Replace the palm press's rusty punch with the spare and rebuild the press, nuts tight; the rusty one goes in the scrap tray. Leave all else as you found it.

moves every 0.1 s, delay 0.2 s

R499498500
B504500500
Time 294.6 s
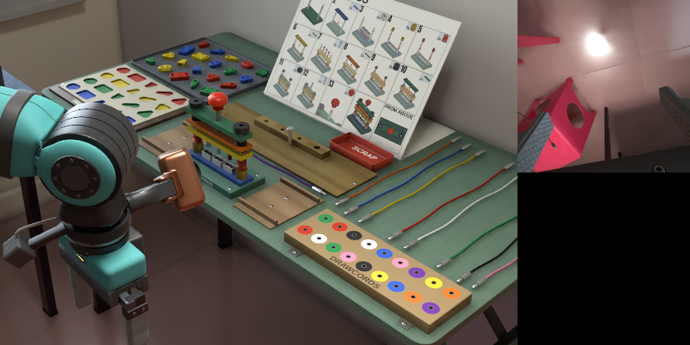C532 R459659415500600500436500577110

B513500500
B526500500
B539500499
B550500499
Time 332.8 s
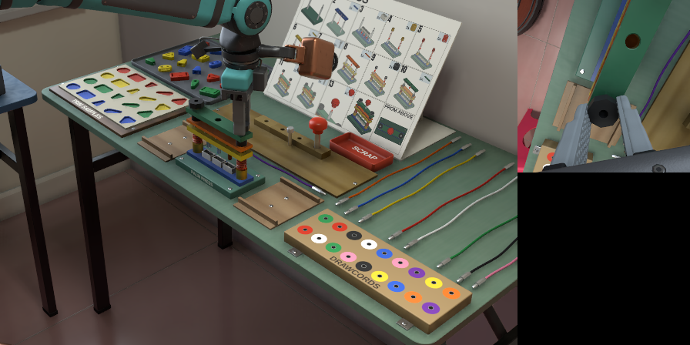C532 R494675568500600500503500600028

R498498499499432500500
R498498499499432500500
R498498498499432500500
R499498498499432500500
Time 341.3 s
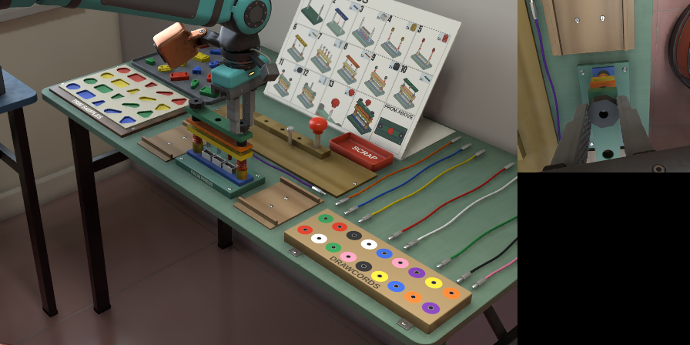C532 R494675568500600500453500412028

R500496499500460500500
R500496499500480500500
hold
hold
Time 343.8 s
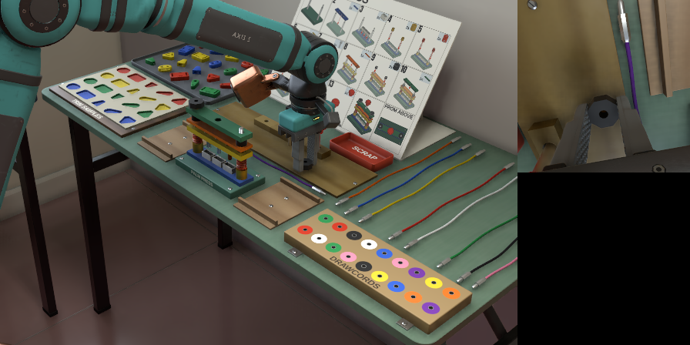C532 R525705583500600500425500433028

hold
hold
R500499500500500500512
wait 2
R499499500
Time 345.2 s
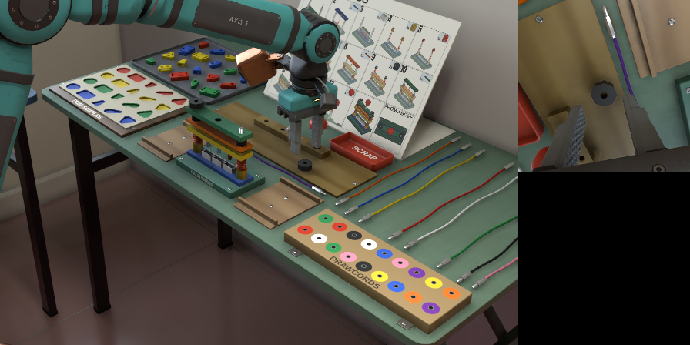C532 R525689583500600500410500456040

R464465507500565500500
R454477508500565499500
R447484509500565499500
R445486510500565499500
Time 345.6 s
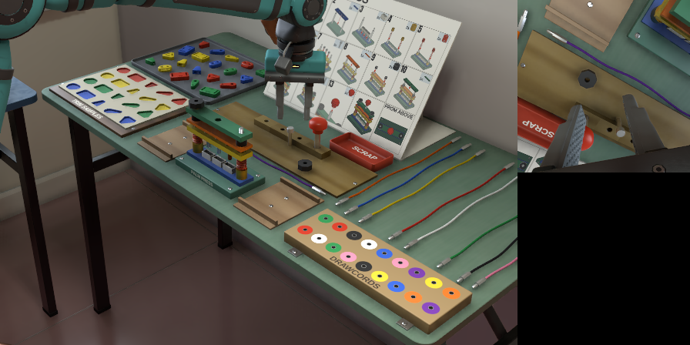C532 R515676585500600499404500527040

R444488511501564500500
R444489511501563500500
R444489510501563500500
R444489510500563500500
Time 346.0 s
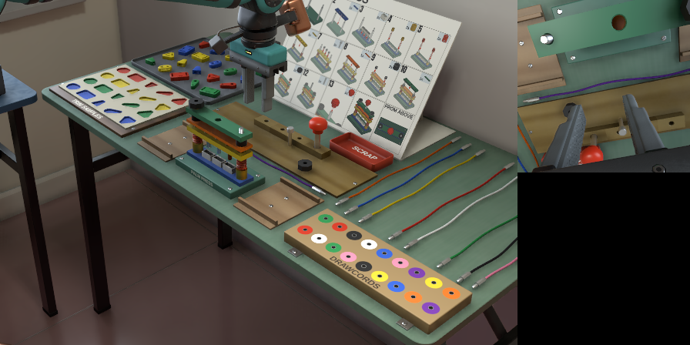C532 R497672588500600500446500584040

R444489510500564500500
R448492510500560500500
R456501508500549500500
R469511505500535500500
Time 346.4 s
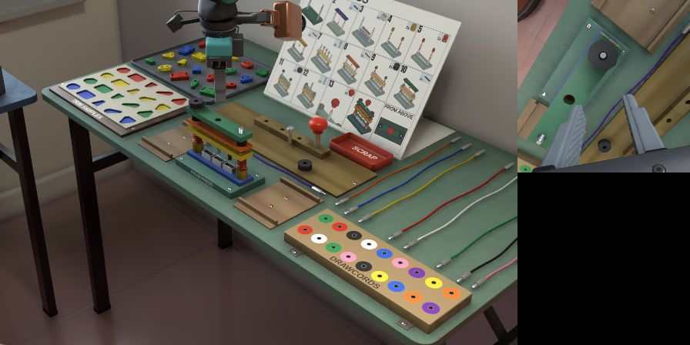C532 R479669592500600500515500599040

R483521502500520500500
R492522501
R498515499
hold
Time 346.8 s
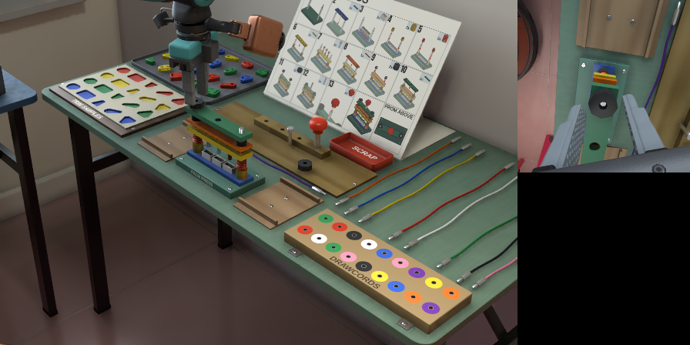C532 R471674593500600500545500589040

hold
hold
R500499499500498500500
R501499499500497500475
hold
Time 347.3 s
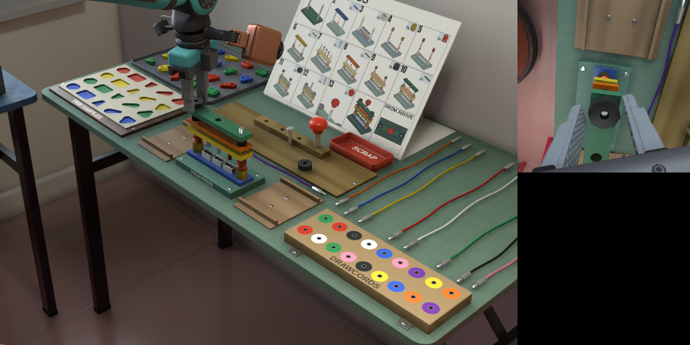C532 R471676593500600500545500589040

hold
hold
R500499499500496500500
R500498499500477500500
R500498499500455500500
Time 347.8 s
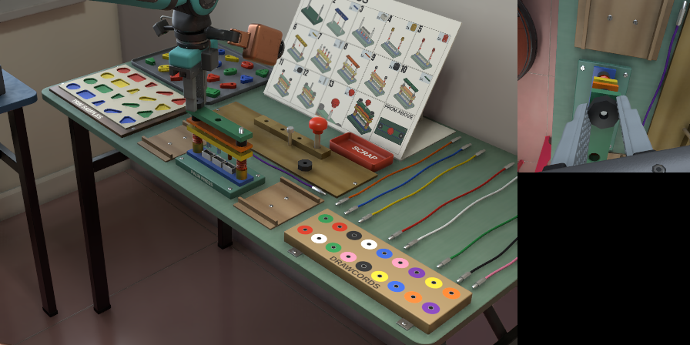C532 R471676593500600500543500590028

R500498499499438500500
R500498499499431500500
R500498499499429500500
R500498499499428500500
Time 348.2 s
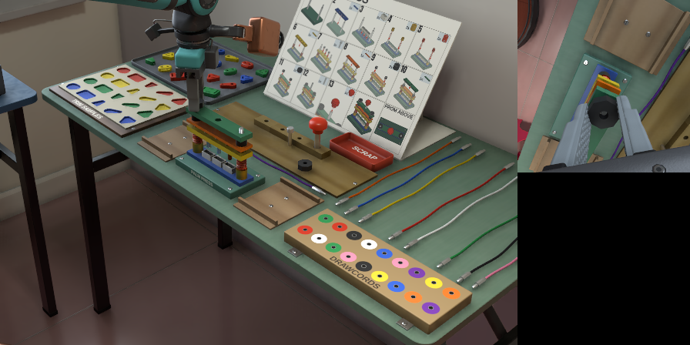C532 R471676593500600500496500600028

R500498499499428500500
R500498499499429500500
R500498499499429500500
R500498499499429500500
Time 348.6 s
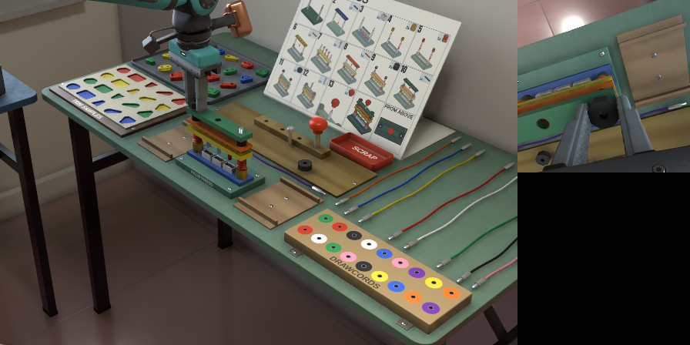C532 R471676593500600500425500566028

R500498499499429500500
R500498499499429500500
R500498499499429500500
R500498499499429500500
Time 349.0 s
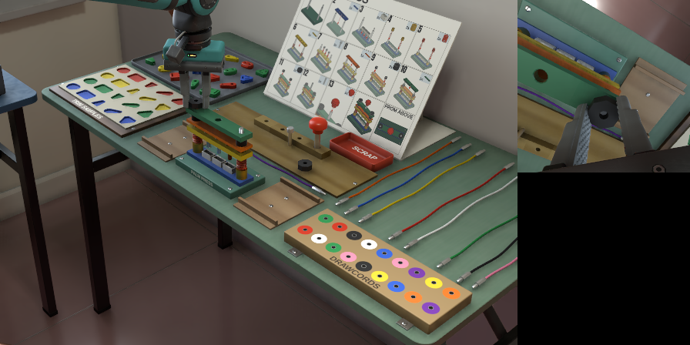C532 R471676593500600500400500491028

R500498499499429500500
R500498499499429499500
R500498499499429499500
R500498499499429499500
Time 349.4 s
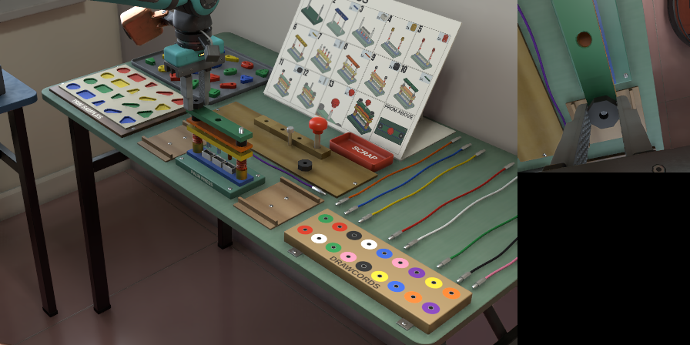C532 R471676593499600500438500421028

R500498499499429499500
R500498499500432499500
R500498499500449499500
R500498499500470499510
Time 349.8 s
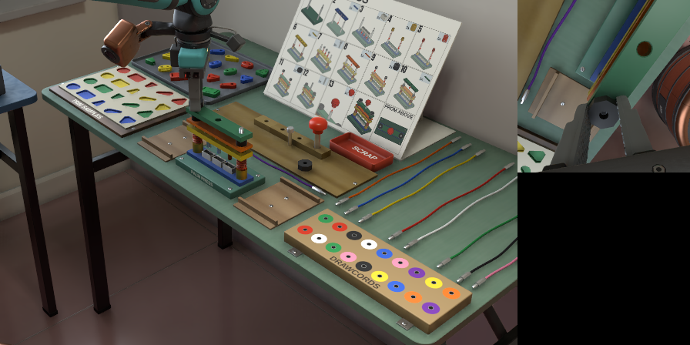C532 R471676593499600500515500401028

R500498499500488499508
hold
hold
R499499500500504500500
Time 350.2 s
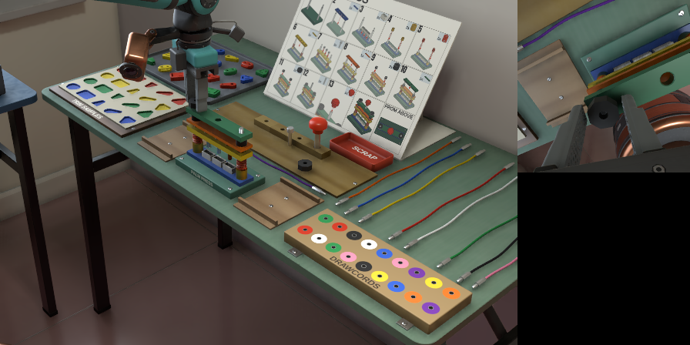C532 R471676593500600500549500413036

R499499499500522500500
R499499499500543500500
R500499499500560500500
R500499499500567500500
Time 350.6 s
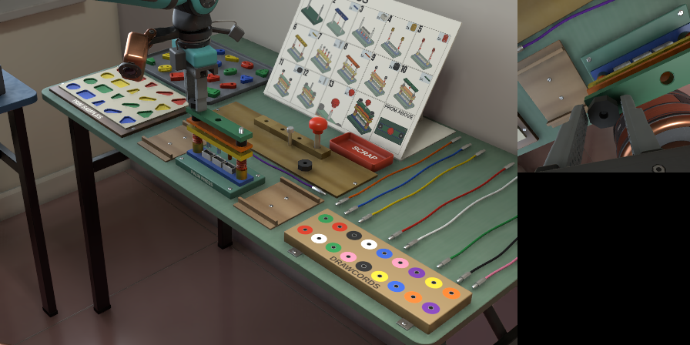C532 R471676593500600500539500408036

R500499499501569500500
R500499499501570500500
R499499499501570499500
R499499499501569500500
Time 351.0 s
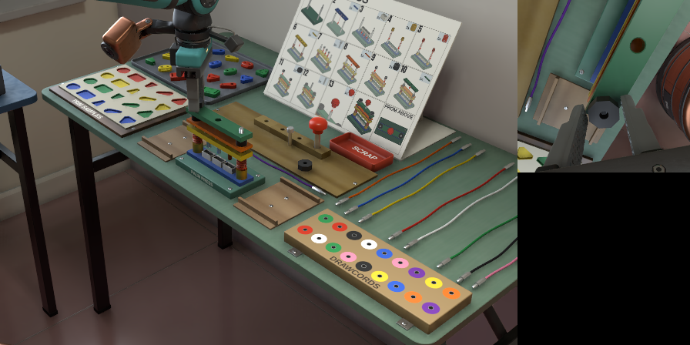C532 R471676593500600499465499406036

R499499500501569500500
R500499499501569500500
R500499499500569499500
R500499499500569499500
